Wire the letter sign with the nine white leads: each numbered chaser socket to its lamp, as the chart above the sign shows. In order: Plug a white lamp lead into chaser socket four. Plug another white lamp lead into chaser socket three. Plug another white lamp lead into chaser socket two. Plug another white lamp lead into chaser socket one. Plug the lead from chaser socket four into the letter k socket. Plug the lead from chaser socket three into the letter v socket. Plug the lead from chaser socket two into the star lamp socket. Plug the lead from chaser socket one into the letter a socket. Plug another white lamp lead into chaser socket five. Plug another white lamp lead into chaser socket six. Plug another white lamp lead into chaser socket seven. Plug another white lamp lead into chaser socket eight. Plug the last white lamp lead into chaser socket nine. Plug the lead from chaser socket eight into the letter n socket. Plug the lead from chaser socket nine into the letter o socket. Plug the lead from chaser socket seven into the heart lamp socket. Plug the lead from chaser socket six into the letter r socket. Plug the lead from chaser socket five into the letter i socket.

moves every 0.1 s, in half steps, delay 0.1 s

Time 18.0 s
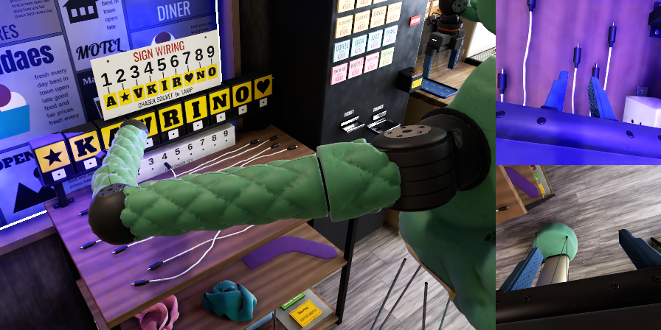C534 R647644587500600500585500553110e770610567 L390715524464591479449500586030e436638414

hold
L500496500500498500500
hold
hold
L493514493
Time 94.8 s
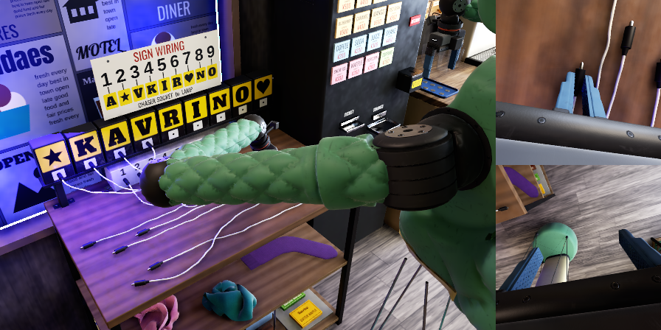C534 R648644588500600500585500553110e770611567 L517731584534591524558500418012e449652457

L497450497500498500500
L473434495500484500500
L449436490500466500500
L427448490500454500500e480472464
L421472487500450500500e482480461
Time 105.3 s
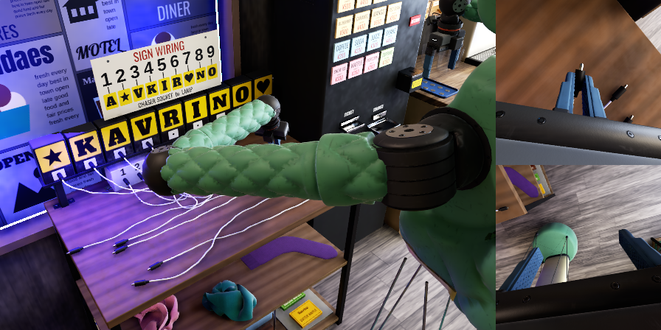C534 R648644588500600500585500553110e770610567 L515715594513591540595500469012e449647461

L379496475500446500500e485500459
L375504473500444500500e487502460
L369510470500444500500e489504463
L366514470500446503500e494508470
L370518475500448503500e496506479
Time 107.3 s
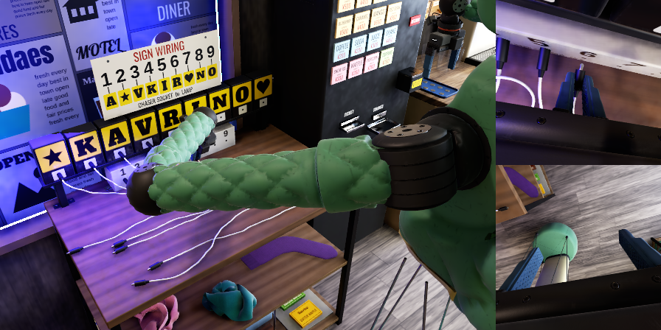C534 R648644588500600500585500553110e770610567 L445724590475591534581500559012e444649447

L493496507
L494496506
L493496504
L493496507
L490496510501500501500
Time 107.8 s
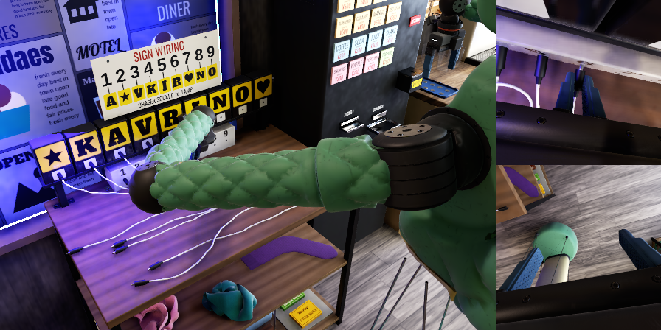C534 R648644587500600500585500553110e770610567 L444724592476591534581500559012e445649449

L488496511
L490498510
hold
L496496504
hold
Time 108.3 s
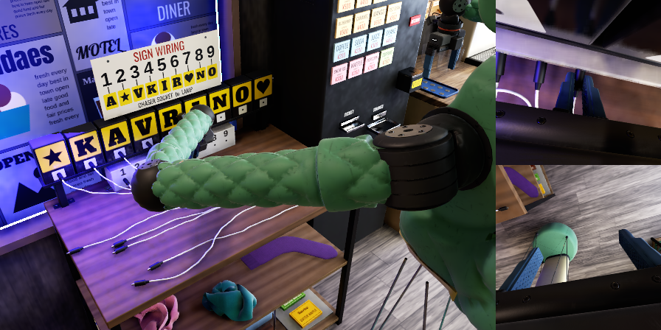C534 R648644587500600500585500553110e770610567 L443724593476591533581500559012e446649451

hold
L497496500
L500496497
L502496496
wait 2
L502496496
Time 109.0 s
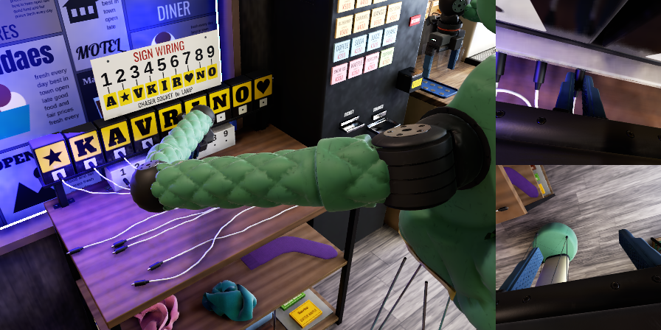C534 R648644588500600500585500553110e770610567 L443724593475591534581500559012e446649450

L502496496500500500518
hold
hold
hold
L500498497
L504484493
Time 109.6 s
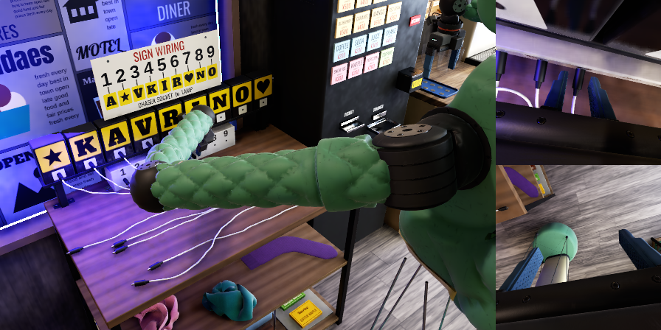C534 R648644587500600500585500553110e770610567 L443723593475591534581500559030e445649450

L512464483
L533446471500508500500
L565438458500520500500e485478473
L590440461500536500500e485474473
L600452477500548500500e492482489
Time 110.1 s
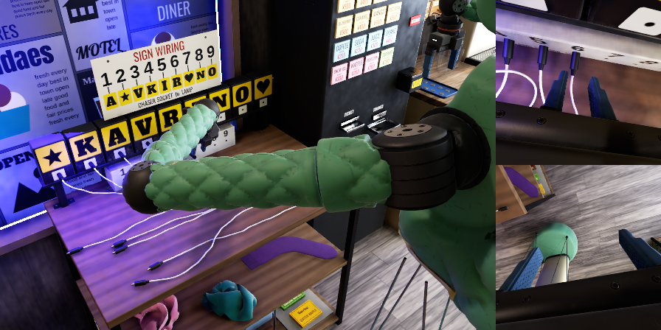C534 R648644588500600500585500553110e770610566 L451714587477591536584500554030e442645444

L605458488499554499500e497488500
L605462491499556499500e498486507
L606464492500556497500
L605468491501556499500
L606472487500556500500
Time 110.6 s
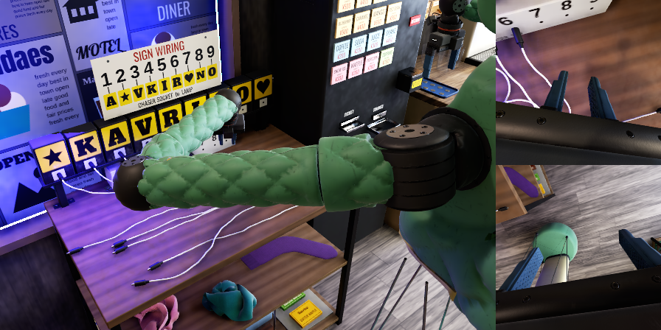C534 R648644588500600500585500553110e770610567 L479703584496591542600500508030e440640441

L606478487499556499500
L608488488500556497500e511502537
L606500490501556499500e512506538
L608512488500556500500e517514547
L602524488499554499500e520520550
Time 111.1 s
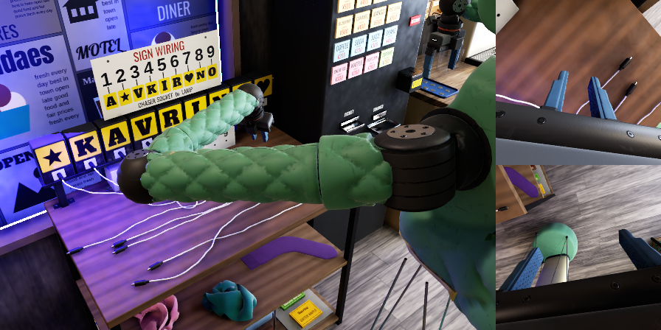C534 R648644587500600500585500553110e770611567 L508699581518591538590501457030e442639447

L602538488499554499500
L596552488500552500500
L572558489501538499500
L534554492501518499500
L509536495500506500500
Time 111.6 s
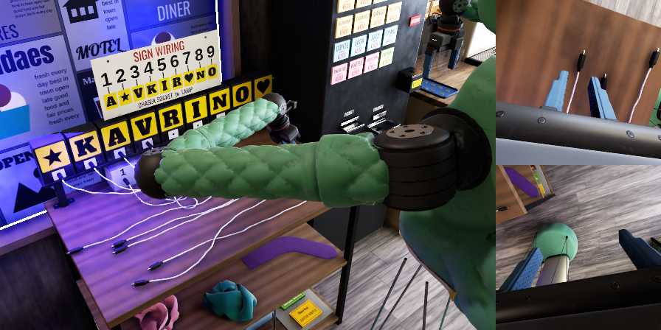C534 R648644588500600500585500553110e770611567 L533711578533591526562500421030e447646458

hold
hold
hold
L501498499
hold
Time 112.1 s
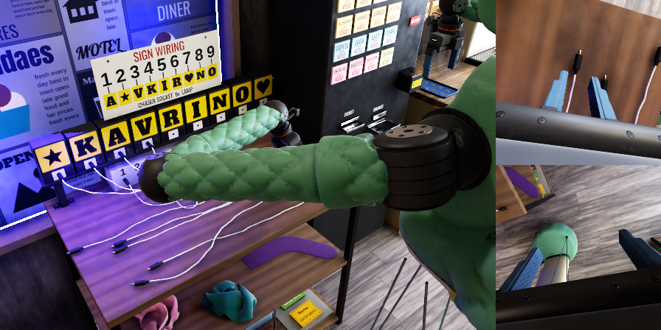C534 R648644587500600500585500553110e770611567 L534715578534591525560500420030e448649458

L500502500
L507516504
L515532510500498500500e516516526
L519546515
L521550516501496499500
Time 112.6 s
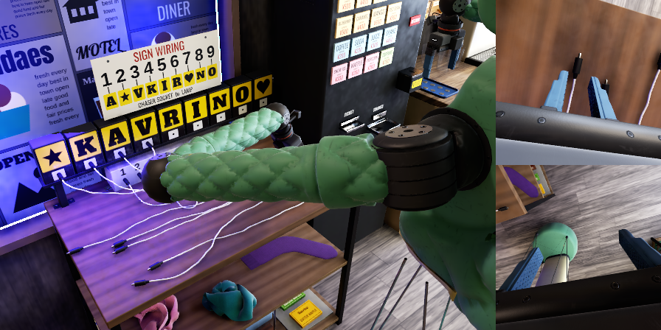C534 R648644587500600500585500553110e770611567 L536720579533591525560500420030e450651460

L518544510
L508532506
L504520502
L501512499500500500470
hold
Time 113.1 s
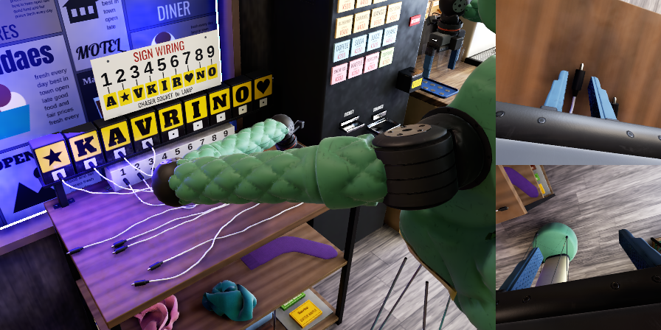C534 R648644588500600500585500553110e770610567 L540731583534591526561500421030e454657464

L500500497
hold
hold
hold
L500476497
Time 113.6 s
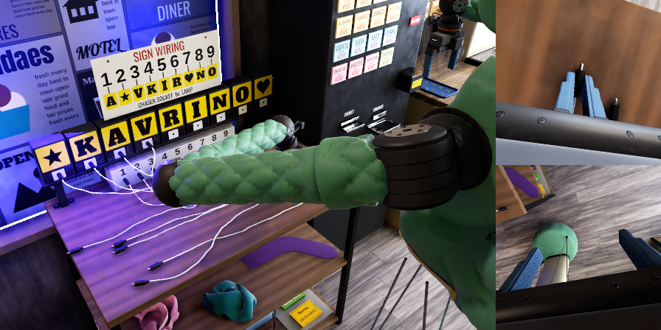C534 R648644587500600500585500553110e770610567 L540731583533591526561500421013e454657464

L496452498500498500500
L473434501500484500500e486468497
L449434502500468500500
L426450504500456500500
L421472504500450500500
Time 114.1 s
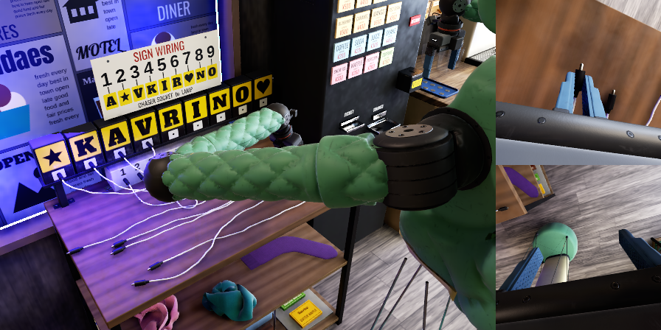C534 R648644588500600500585500553110e770611567 L532718583529591531573500432012e450651461

L414484505500448500500
L412486507500446500500
L412488504501446501500
L412488504501446501500e493496484
L409492504500446500500e496496490
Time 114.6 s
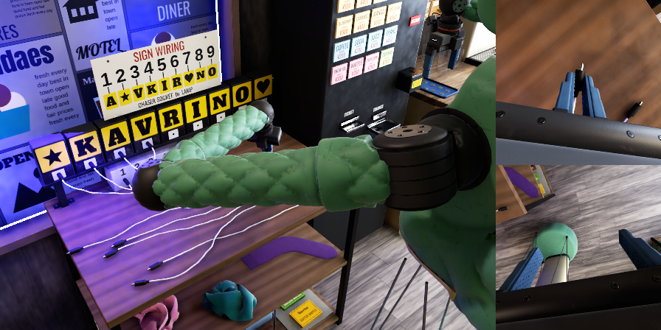C534 R648644588500600500585500553110e770611567 L509715585511591541597500475012e446650452

L405496505500446500500e497502489
L404504504501446501500e502508496
L401510504501446501500e503510500
L395514503500446500500e506512506
L397518505500448500500e507514507
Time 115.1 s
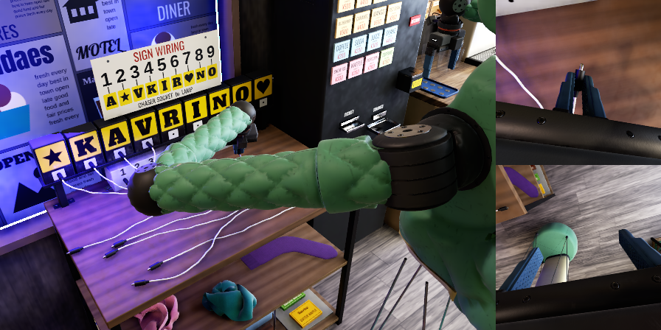C534 R648644587500600500585500553110e770611567 L483716587490591541597499526012e445649447

L402522508500452503500e510514516
L416522514500462503500
L434516521500474500500
L456510526500486500500
L468508528
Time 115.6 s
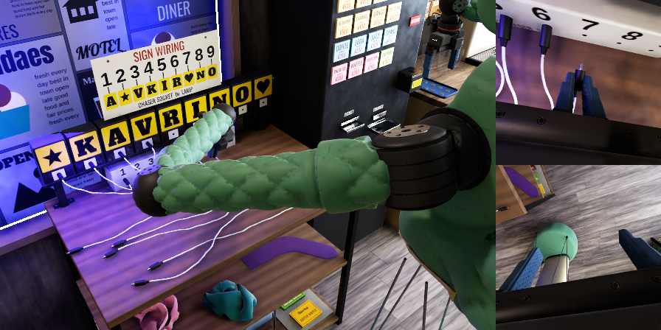C534 R648644588500600500585500553110e770611567 L460722592476591534582500558012e446652450

L475506526501498501500
L485502517
hold
hold
hold
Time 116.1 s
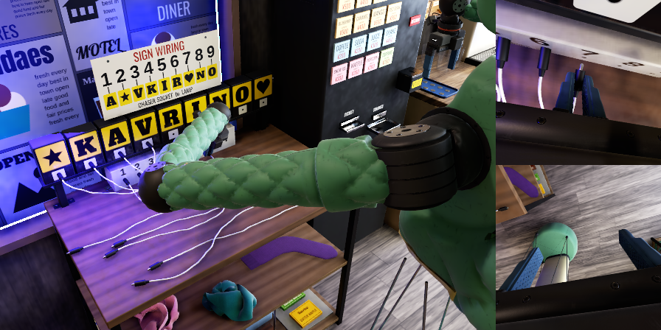C534 R648644588500600500585500553110e770610567 L456723597475591534581500559012e448653454

hold
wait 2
L499500501
L497500506
L496500507
L494498506
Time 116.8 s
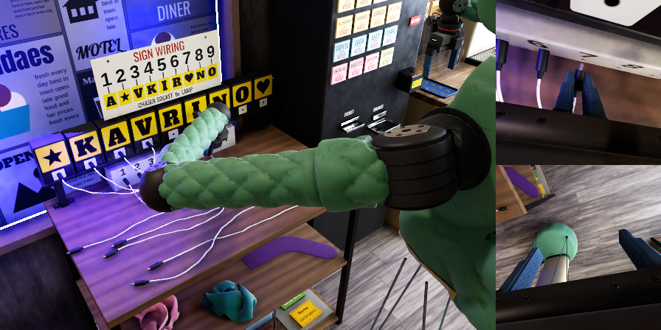C534 R648644588500600500585500553110e770611567 L455724598475591534581500559012e449654455

L494496506
L494496506
L493496507
L491496508e508496523
L490496510
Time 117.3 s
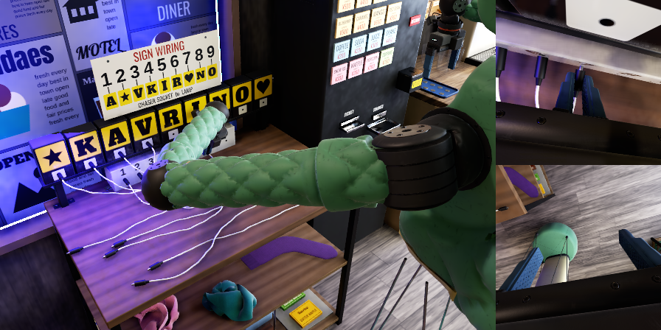C534 R648644587500600500585500553110e770611567 L454724600475591534581500559012e450654457

L490496510
L490496510
hold
hold
L499496499
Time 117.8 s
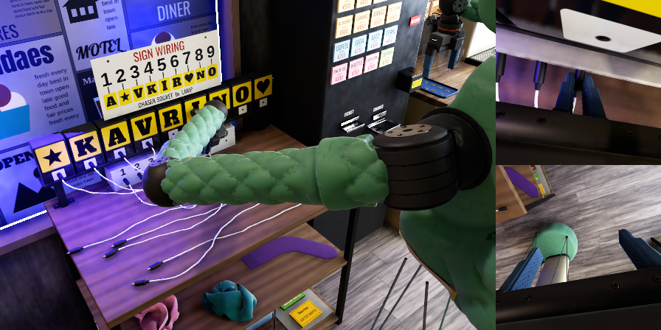C534 R648644587500600500585500553110e770610567 L453724601476591533581500559012e450653459

L500496494
hold
L503496494
hold
hold
L500496497
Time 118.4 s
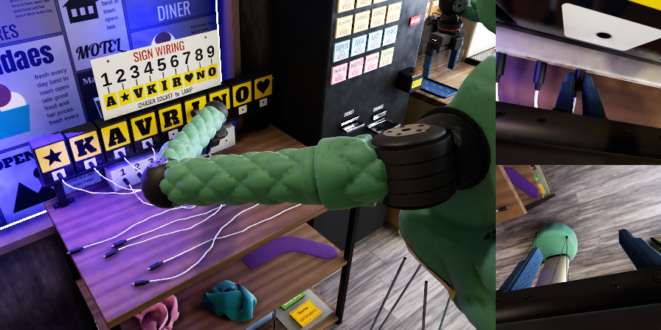C534 R648644588500600500585500553110e770610567 L453724601475590534581500559012e449653458

hold
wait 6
L500498497500500500518
hold
hold
hold
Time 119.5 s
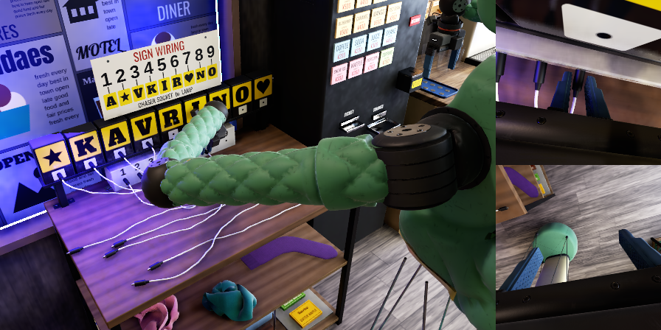C534 R648644587500600500585500553110e770610567 L453724601475591534581500559030e450653458

L502492496
L507474487
L519454476500502500500
L543442458500510500500
L566442445500520500500e481480463
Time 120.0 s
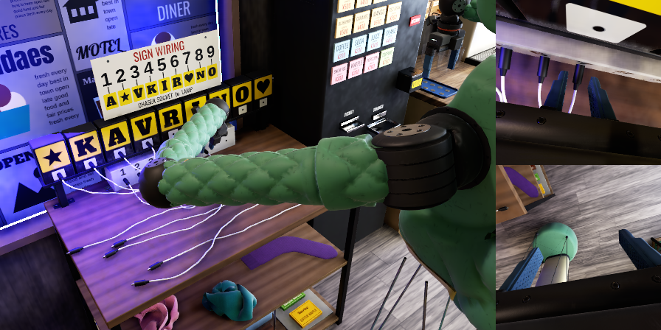C534 R648644588500600500585500553110e770610567 L455719599475591534581500559030e448651456

L585446444500536500500e481478463
L596452450500548500500e484480469
L599458455499552499500
L598460458499552499500
L598462458500554497500
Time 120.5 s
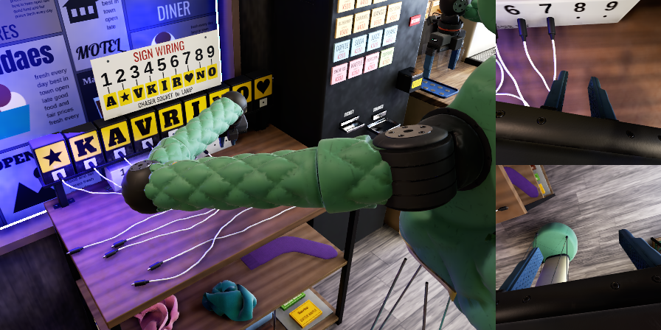C534 R648644587500600500585500553110e770611567 L478706585487591541596501528030e442645444

L601466455500554497500e493486487
L600474454500554500500e496488496
L600482454500554500500e500494503
L603496454499554499500e503502509
L599506455499552499500
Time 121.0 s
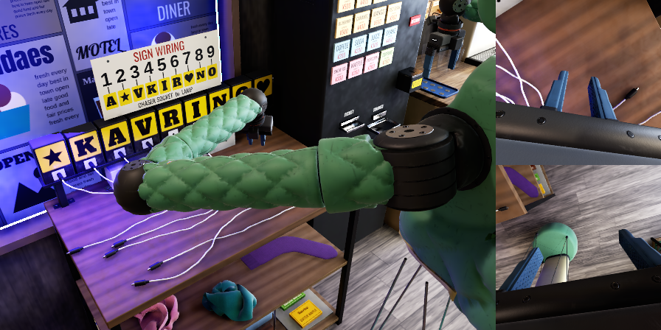C534 R648644587500600500585500553110e770610567 L505699573508591542598501479030e440642440

L601520455499554499500
L599530455500552497500
L587546458500548497500
L573558463500540500500e514528523
L546556476500524500500
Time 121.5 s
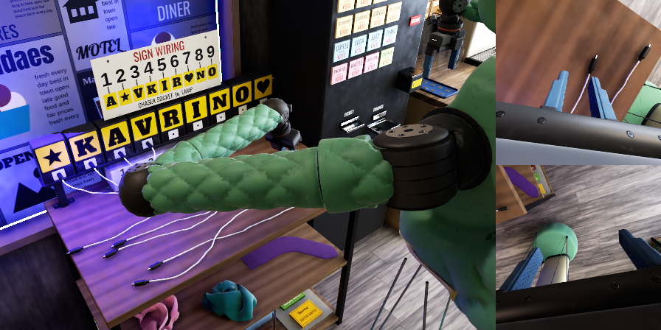C534 R648644588500600500585500553110e770610567 L531706562527591533577500437030e442646442

L519542490500510500500
L504522496
hold
L499498496
hold
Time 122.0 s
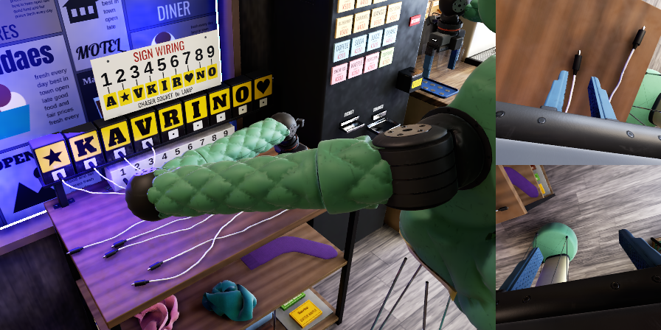C534 R648644587500600500585500553110e770610567 L537716559530591529569500428030e444650444

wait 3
L497496497
hold
hold
L501500499
L507516504501498499500
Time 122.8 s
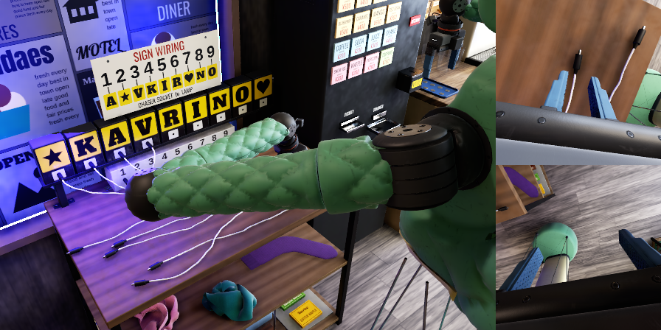C534 R648644587500600500585500553110e770610567 L537715559530591529569500428030e444650444

L511532512501496499500
L517544517500494500500
L518550522500494500500
L515546516
L508534509
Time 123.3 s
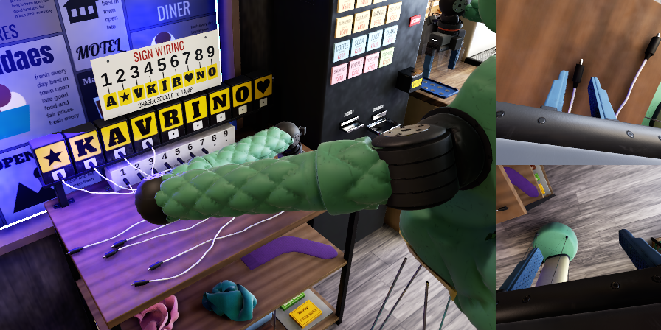C534 R648644588500600500585500553110e770610567 L540726564530591530572499431030e447656448

L504520502e508510514
L501512499501498501470
hold
L500500497500500500500
L499500499
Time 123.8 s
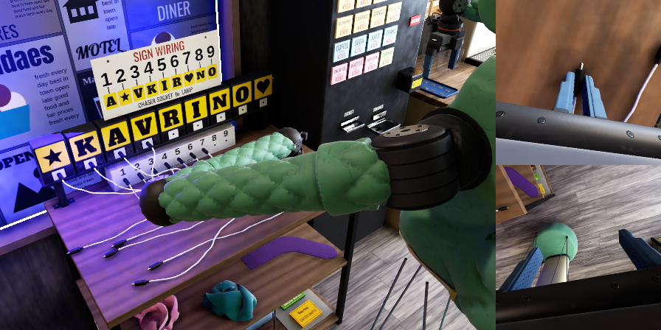C534 R648644587500600500585500553110e770611567 L541731565529591531573500431013e449659450

hold
hold
L500474497
L494448500500498500500
L471432511500482500500
L446432524500466500500
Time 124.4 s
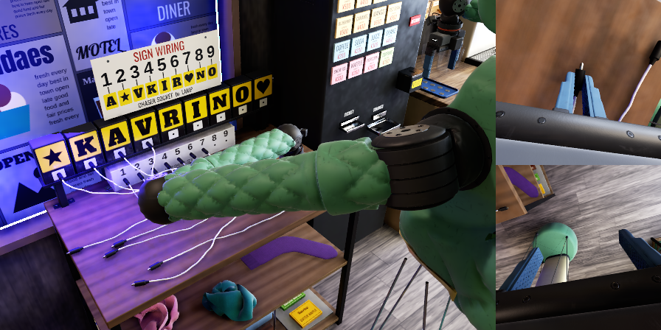C534 R648644588500600500585500553110e770611567 L541726565529591531573500432013e448657450

L426452532500454500500e492480494
L414472538500446500500e496490496
L410482539500444500500e499498499
L409484538501444501500e501504501
L410488536501444501500e504506507
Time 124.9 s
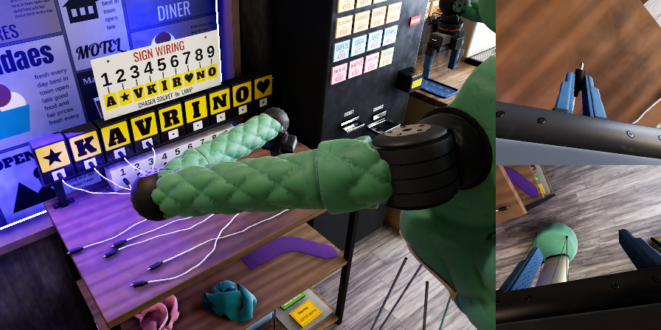C534 R648644587500600500585500553110e770610567 L521715574514591539595499468013e446653447

L404492539501442501500e505504514
L406498540501446501500
L402506542501446501500
L397514543500444500500
L396522544500444500500e519514540
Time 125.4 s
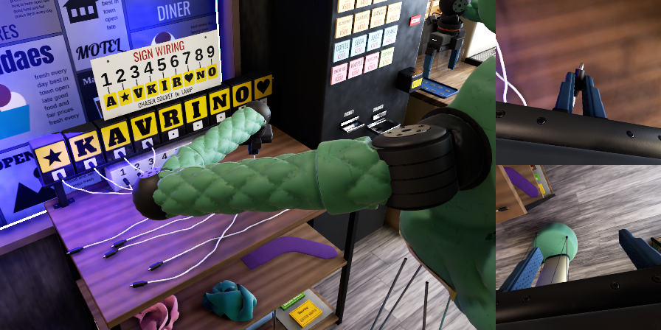C534 R648644588500600500585500553110e770610567 L496715586492591541598500520013e447654449

L403524543501452501500
L414520543501462501500
L435518540500474503500
L454512536500486503500
L470508532501494501500
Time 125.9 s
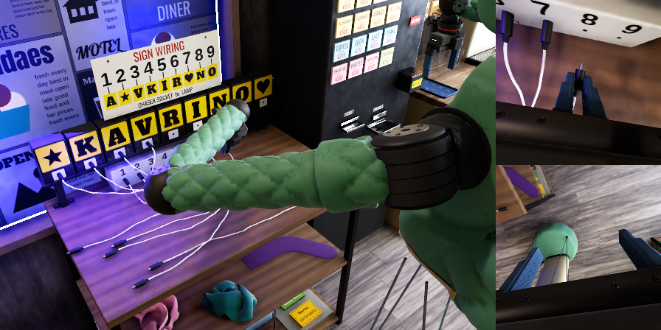C534 R648644588500600500585500553110e770610567 L471721598476591534582500557013e451657458

L475506529e516502534
L487504515
hold
hold
hold
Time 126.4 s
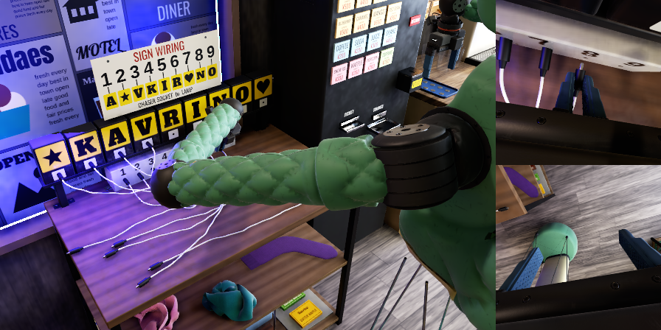C534 R648644588500600500585500553110e770610567 L466723604475591534581500559013e453657462

hold
L500498503
L498500507
L497500508
L496498507
